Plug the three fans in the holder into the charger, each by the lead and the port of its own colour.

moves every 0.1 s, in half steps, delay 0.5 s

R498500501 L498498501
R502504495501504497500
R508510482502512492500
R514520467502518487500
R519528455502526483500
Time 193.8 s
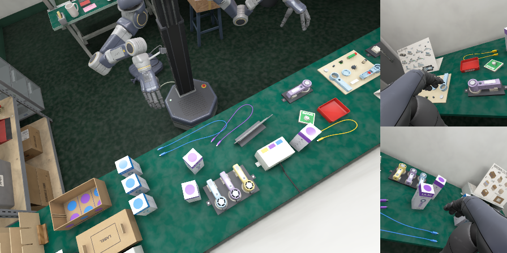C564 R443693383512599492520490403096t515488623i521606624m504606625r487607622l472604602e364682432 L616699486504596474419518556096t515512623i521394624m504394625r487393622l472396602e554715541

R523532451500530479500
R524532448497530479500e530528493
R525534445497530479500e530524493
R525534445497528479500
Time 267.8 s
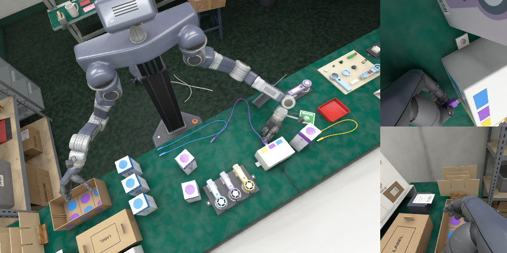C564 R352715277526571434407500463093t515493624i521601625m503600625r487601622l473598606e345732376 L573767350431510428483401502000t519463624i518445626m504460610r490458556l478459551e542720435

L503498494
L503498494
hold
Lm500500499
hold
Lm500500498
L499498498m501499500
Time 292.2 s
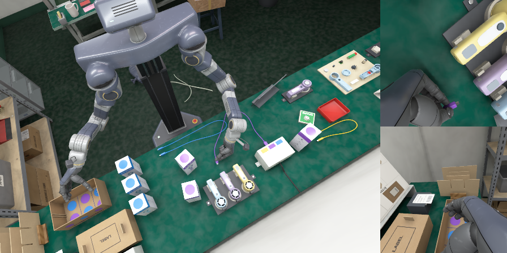C564 R352715276526571434407500463093t515493624i521601625m503600625r487601622l473598606e345732376 L507766325425539448458410492000t517465625i516448626m505459612r490459557l478459551e524736427

L499502494492488511500
L500500496495492507500
L502500499497496504500
hold
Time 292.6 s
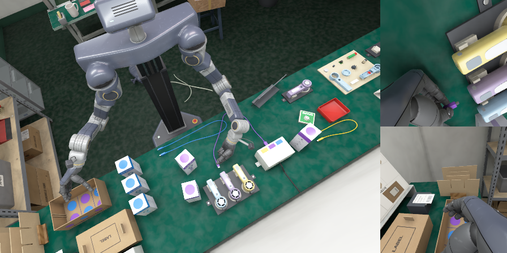C564 R352715276526571434407500463093t515493624i521601625m503600625r487601622l473598606e345732376 L508766320429521433478403493000t517465625i516448626m505459612r490459557l478459551e518739428

hold
hold
L501500497
L502500492
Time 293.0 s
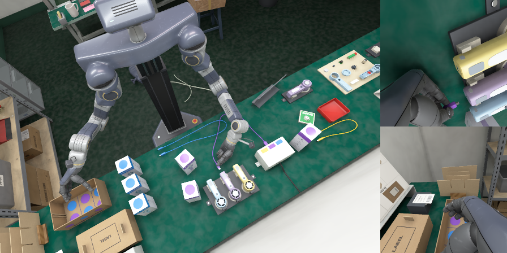C564 R352715276526571434407500463093t515493624i521601625m503600625r487601622l473598606e345732376 L508766318433512427486401496000t517465625i516448626m505459612r490459557l478459551e513741429

L505500488500498500500
L505500488
L505500493
L504500495
hold
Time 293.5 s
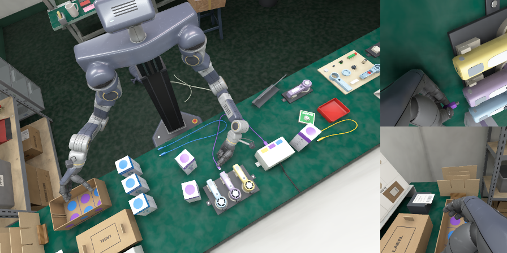C564 R352715276526571434407500463093t515493624i521601625m503600625r487601622l473598606e345732376 L508767318433512427486401496000t517465625i516448626m505459612r490459557l478459551e513741429

hold
L501498502
hold
hold
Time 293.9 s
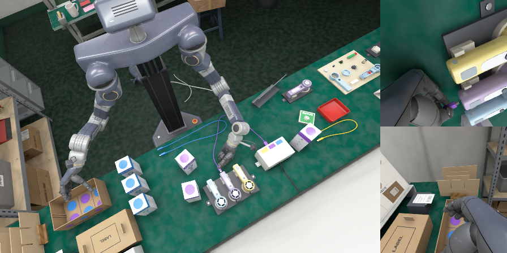C564 R352715276526571434407500463093t515493624i521601625m503600625r487601622l473598606e345732376 L509767315434512426486401496000t517465625i516448626m505459612r490459557l478459551e516740427

L502498499502500499500
L504498495
L506498494
L504498495
L503498494500500500500
L505498493m500500501
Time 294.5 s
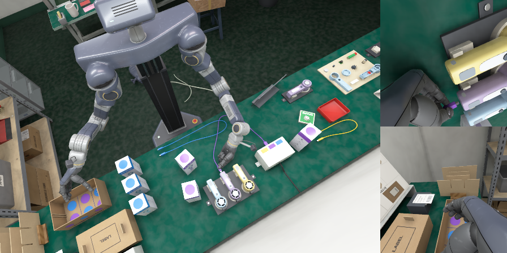C564 R352715276526571434407500463093t515493624i521601625m503600625r487601622l473598606e345732376 L510767315434513426486401495000t517465625i516448626m505459612r490459557l478459551e516740426

L507500492
L508500489
Lm500500502
Lm500499502
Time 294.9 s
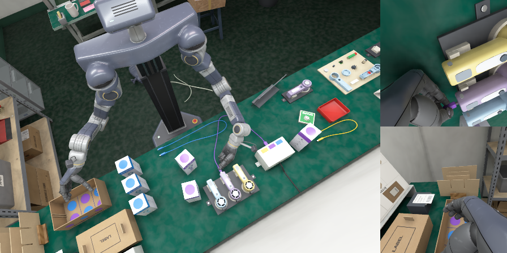C564 R352715277526571434407500463093t515493624i521601625m503600625r487601622l473598606e345732376 L510767314433513427486401495000t516465625i516447626m505459611r490459557l478459551e518739425

hold
hold
Lm500499501
Li502513495m501498501
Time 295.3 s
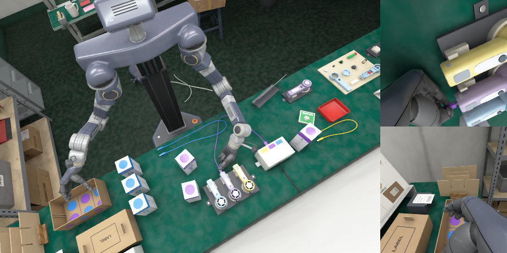C564 R352715277526571434407500463093t515493624i521601625m503600625r487601622l473598606e345732376 L511767313433514427486401494000t516465625i516448626m505459611r490459557l478459551e519739424

Lt505481493m501497502
Lm501496503
L502496492m501495503
L504496491t506481494m501494504e511494496
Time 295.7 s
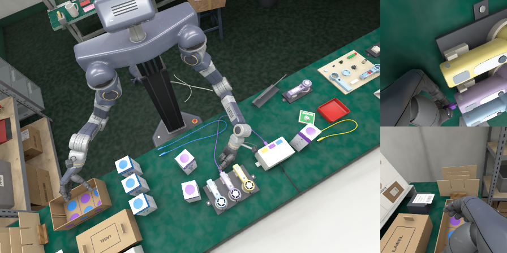C564 R352715277526571434407500463093t515493624i521601625m503600625r487601622l473598606e345732376 L511767313433514427486401494000t515465625i517448626m504460611r490459557l478459551e519738424

L505496488
L505496488
hold
hold
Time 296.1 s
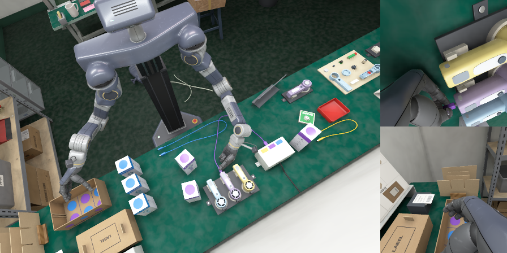C564 R352715277526571434407500463093t515493624i521601625m503600625r487601622l473598606e345732376 L511767313433514427486401494000t514464624i516447626m505459611r490459557l478459551e519738424

hold
hold
hold
L504498498t504487496i502513496m500501500
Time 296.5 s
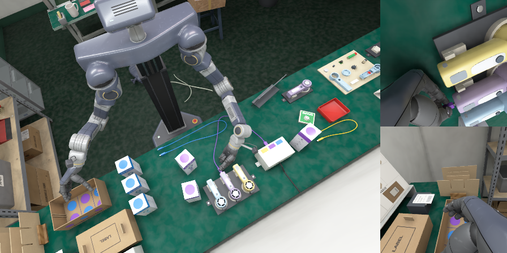C564 R352715277526571434407500463093t515493624i521601625m503600625r487601622l473598606e345732376 L511767312433514427486401494000t515462624i516445626m505458611r490459557l478459551e520738423

L501498502500500500500t502495499i502505499
Lt500501500i501500500
L501498502t500502500i501498500
L499498507499498503500t500503500i500497500m500499500
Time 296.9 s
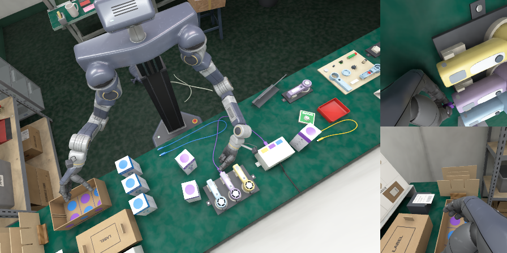C564 R352715277526571434407500464093t515493624i521601625m503600625r487601622l473598606e345732376 L511767312433514427486401494000t515462624i516445626m505457612r490459557l478459551e521738423

L497498515t500504499i500495499
L495498521498498505500t499506499i499490498m499503483r500500502l500501502
L496500523498498505500t499504499i499492497m500503475r500501506l500501505
L497500520498498505500t499501500i499496499m500500472
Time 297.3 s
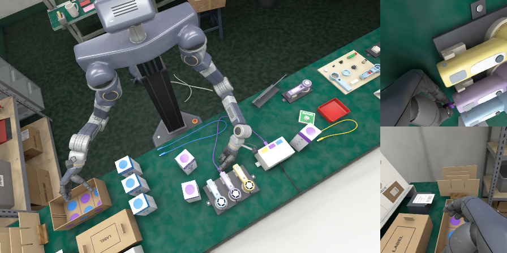C564 R352715276526571434407500464093t515493624i521601625m503600625r487601622l473598606e345732376 L511767312433514427486401494000t515464625i517444627m505459612r490459557l478459551e520738423

L498500517i499500501m500497481r500500503
L498498513499500503500m500499491r500500502l500500502
Lm500498494r500500502
Ll500500502
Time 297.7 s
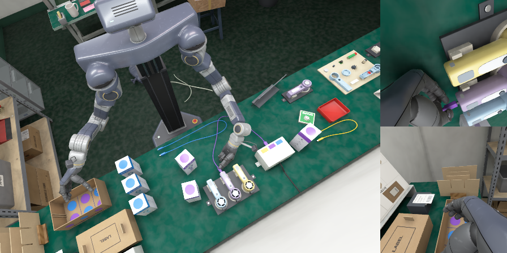C564 R352715276526571434407500464093t515493624i521601625m503600625r487601622l473598606e345732376 L510767315433511426489401495004t515469624i517440625m505460602r490460558l478460552e518739426

L501500502r500500502
Lt501497500i501505500m500499498l501501502
L502500504t501496500i501506500m500499499
L501498506t500496500i500506499
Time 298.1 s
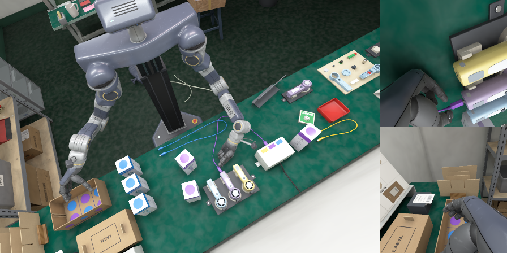C564 R352715276526571434407500463093t515493624i521601625m503600625r487601622l473598606e345732376 L510767318434509426492400495006t515469624i516438626m505459578r491460563l478460557e514741428

Lt500496500i500506499
Lt500496500i500505500m501500500
Lt500496500
Lt500496500i500503500
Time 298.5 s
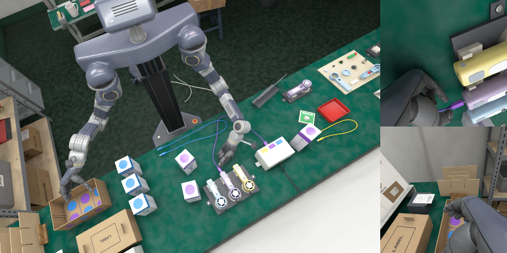C564 R352715276526571434407500463093t515493624i521601625m503601625r487601622l473598606e345732376 L510767318434509426492400495004t515467624i517440626m505457575r491460565l479461559e514741428

Lt500496500
Lt500496500
L498500501t500496499i501506498
L495500498t500495498i501507498m500500497r500499498l500500498
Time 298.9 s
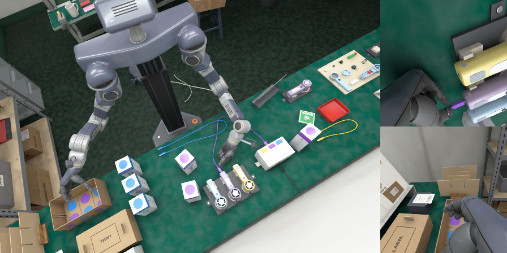C564 R352715276526571434407500463093t515493624i521601625m503600625r487601622l473598606e345732376 L510767318434509426492400495000t515463624i517447626m506456574r491460566l479461559e514741429

L496500497i501506498r500500497l500500497
L499498498m500500497
L502498499m500500497r499500497l500499498
Lt500496499i500502499r499499499
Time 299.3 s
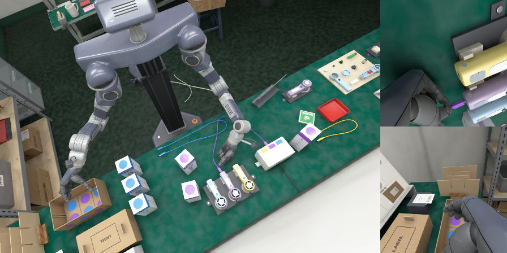C564 R352715276526571434407500463093t515493624i521601625m503600625r487601622l473598606e345732376 L510767318434509426492400495000t515460625i517448626m506456574r491460566l479461559e514741429

Lt500496499i500501500m500500499l500499500
Lm500500502r500499502l500500501
Lt500496499i500499500r500500502l500500502
Lt501494498i501503499r500500501l501500501
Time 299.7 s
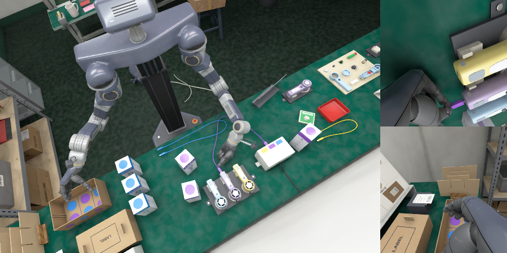C564 R352715276526571434407500463093t515493624i521601625m503600625r487601622l473598606e345732376 L509767317434509426492400495000t515461624i517450625m506456571r491460563l479461557e514741428

Lm500500499r500500499l501500499
Lt500497499i500501500m500500499l501500499
Lt500497499r500500499
Lt500496498i500501499m500500501r500500501
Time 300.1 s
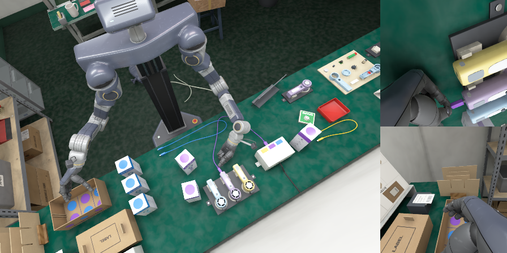C564 R352715276526571434407500463093t515493624i521601625m503600625r487601622l473598606e345732376 L509767317434509426492400495000t515461625i517450625m506456570r490459563l478460557e514741428

Lt501495498i501503499m500500499r500499500
Lr500499499l500500499
L498500501t501495499
L498502501i500501500r500500499
L500502500t500496499
L501500497t500495498i500501499
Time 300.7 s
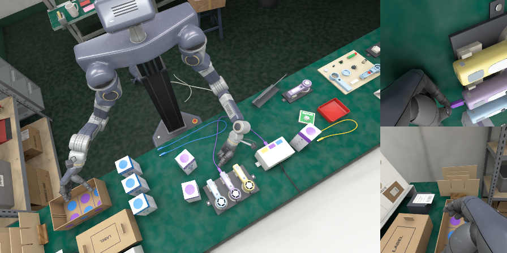C564 R352715276526571434407500463093t515493624i521601625m503600625r487601622l473598606e345732376 L509767317434509426492400495000t514461624i517449625m506456571r490459563l479460557e514741428

L502498495m500500499
L502498495r500500499
L503500496
L503500496l500500499
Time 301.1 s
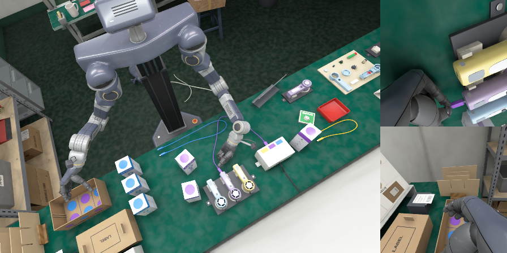C564 R352715276526571434407500463093t515493624i521601625m503600625r487601622l473598606e345732376 L509767317434509426492400495000t515461624i518450625m506456570r490459562l479460556e514741428

L501498497
hold
hold
L501498502t501497499
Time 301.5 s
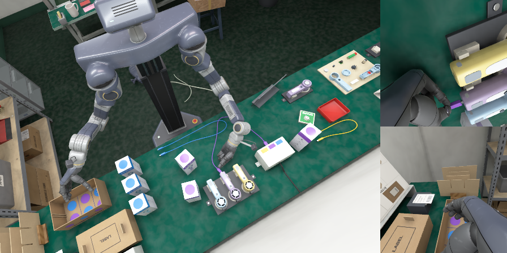C564 R352715276526571434407500463093t515493624i521601625m503600625r487601622l473598606e345732376 L510767316434509426492400495000t514460623i517448625m506456569r490459561l479460556e515740427

L502500504t501502500i500498500m500500501r500500501l501500501
Lt500509501i499491501m500500504r500500502l500500502
Lt500513501i498486501m500500505r500500504
Li498488500l500500502
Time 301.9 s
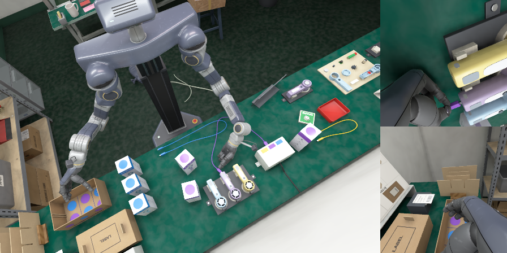C564 R352715276526571434407500463093t515493624i521601625m503600625r487601622l473598606e345732376 L510767315434509426492400495000t514460623i517448625m506456569r490459561l478460555e516740426

Lt500505500m500500502
L498498496497500499500r500500502l500500502
L498496492
L497498490r500501501
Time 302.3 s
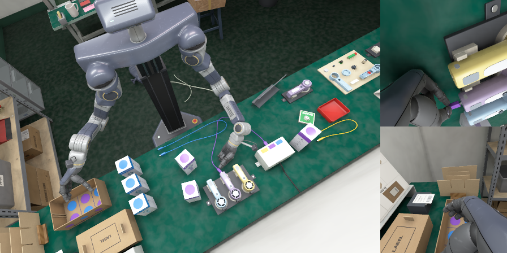C564 R352715276526571434407500463093t515493624i521601625m503600625r487601622l473598606e345732376 L510767315434509426492400495000t515464624i517443626m506456571r490459562l478460556e516740427

L497498490l501500501
L497498495
Lt500499500
hold
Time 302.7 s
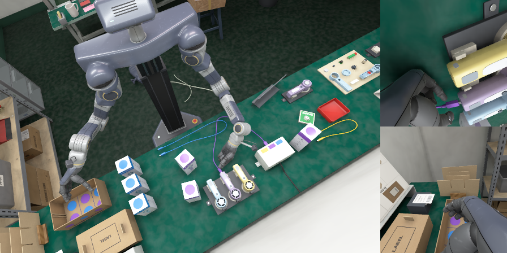C564 R352715276526571434407500463093t515493624i521601625m503600625r487601622l473598606e345732376 L510767315434509426492400496011t515472624i515435625m506456574r490459565l478460558e516740426

hold
Lt500496500i500503500
L502500504
Lt500496500
